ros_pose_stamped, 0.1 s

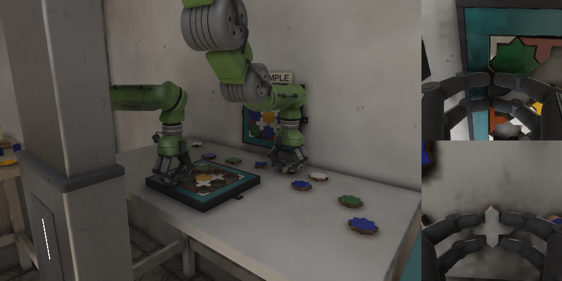R 547 -151 12, 0 0 -100, -10 99 0, 22, tips 18 -19 130, 18 18 130, -18 19 131, -18 -19 131. L 185 28 29, 0 0 -100, 100 -1 0, 3, tips 18 9 130, 18 -10 130, -18 -10 130, -18 9 131. Base. Camera -310 -590 362, 70 66 -25, 68 -73 -1
right_pose: {position: {x: 0.5471, y: -0.1508, z: 0.0121}, orientation: {x: 0.051, y: -0.999, z: 0.001, w: 0.002}}
right_gripper: {position: 0.0217}
right_thumb: {thumb_x: 0.0184, thumb_y: -0.0193, thumb_z: 0.1303}
right_index: {index_x: 0.0184, index_y: 0.0184, index_z: 0.1302}
right_middle: {middle_x: -0.0184, middle_y: 0.0188, middle_z: 0.1305}
right_ring: {ring_x: -0.0184, ring_y: -0.0189, ring_z: 0.1307}
left_pose: {position: {x: 0.1851, y: 0.0275, z: 0.0294}, orientation: {x: -0.712, y: -0.702, z: 0.000, w: 0.002}}
left_gripper: {position: 0.0028}
left_thumb: {thumb_x: 0.0184, thumb_y: 0.0092, thumb_z: 0.1301}
left_index: {index_x: 0.0184, index_y: -0.0095, index_z: 0.1303}
left_middle: {middle_x: -0.0184, middle_y: -0.0097, middle_z: 0.1304}
left_ring: {ring_x: -0.0184, ring_y: 0.0093, ring_z: 0.1308}
base: {forward: 0.0000, left: 0.0000, turn_left: 0.000}

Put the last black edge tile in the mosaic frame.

right_pose: {position: {x: 0.5476, y: -0.1507, z: 0.0084}, orientation: {x: 0.051, y: -0.999, z: 0.001, w: 0.002}}
right_gripper: {position: 0.0213}
right_thumb: {thumb_x: 0.0184, thumb_y: -0.0187, thumb_z: 0.1302}
right_index: {index_x: 0.0184, index_y: 0.0180, index_z: 0.1300}
right_middle: {middle_x: -0.0184, middle_y: 0.0189, middle_z: 0.1304}
right_ring: {ring_x: -0.0184, ring_y: -0.0184, ring_z: 0.1309}
left_pose: {position: {x: 0.1862, y: 0.0286, z: 0.0242}, orientation: {x: -0.712, y: -0.702, z: 0.000, w: 0.001}}
left_gripper: {position: 0.0000}
left_thumb: {thumb_x: 0.0184, thumb_y: 0.0033, thumb_z: 0.1261}
left_index: {index_x: 0.0184, index_y: -0.0005, index_z: 0.1252}
left_middle: {middle_x: -0.0184, middle_y: 0.0003, middle_z: 0.1244}
left_ring: {ring_x: -0.0184, ring_y: -0.0017, ring_z: 0.1238}
